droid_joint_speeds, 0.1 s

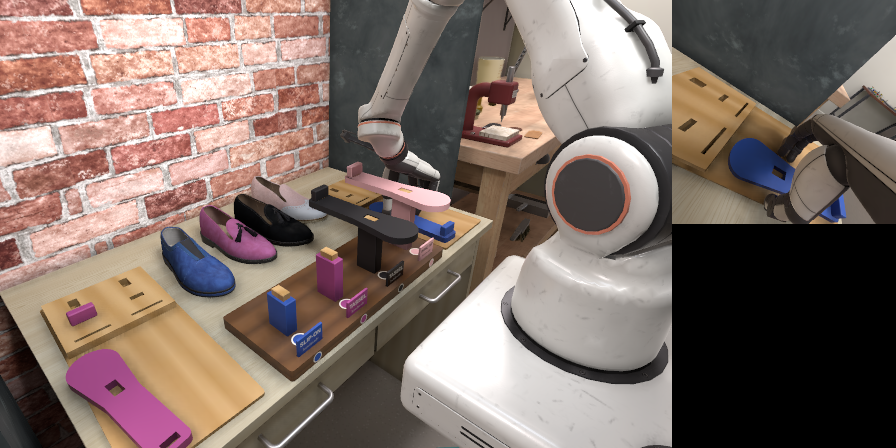R joints 24 36 110 -76 45 113, 528 -338 27, 1 1 -100, -9 -100 -1, 68, tips 21 21 177, 33 111 178, 9 111 178, -14 57 94, -30 56 84. Torso joints 508. Base. Camera 28 453 495, 60 -64 -48, -73 -68 0

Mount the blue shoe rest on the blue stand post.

[0.00, 0.00, 0.00, 0.00, 0.00, 0.00, 0.57, 0.000, 0.010, 0.000, 0.000, -0.020, 0.000, 0.000, -0.010, 0.000, 0.000, 0.000, 0.000, 0.000, 0.000, 0.000, 0.000, 0.000, 0.000, 0.00]
